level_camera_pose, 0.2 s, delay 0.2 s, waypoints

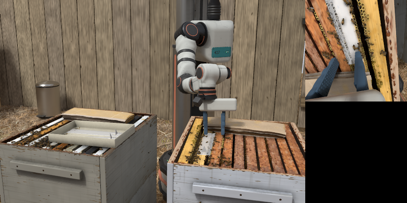R 196 378 1129, 1 98 -18, -97 6 23, 48. Camera 987, 0 23 97, 100 0 0
R549595532501598482403506523048

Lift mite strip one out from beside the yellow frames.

R551594532501598482403506523048
